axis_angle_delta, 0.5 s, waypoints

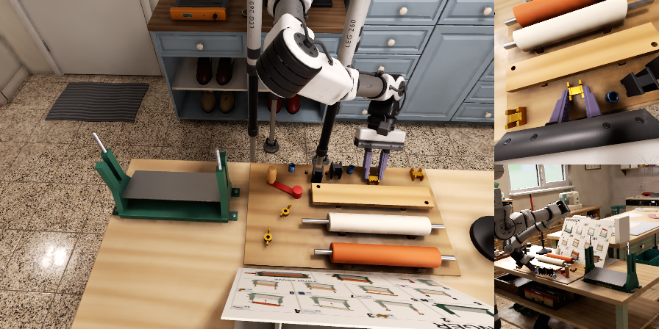R 475 327 25, 60 17 -78, 28 -96 0, 25. Base. Camera 1031 214 707, -55 -25 -80, -38 92 -2

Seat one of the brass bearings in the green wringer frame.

position: 3.8 -2.5 9.7; gripper: 1.6
base: 0.0 0.0 0.0
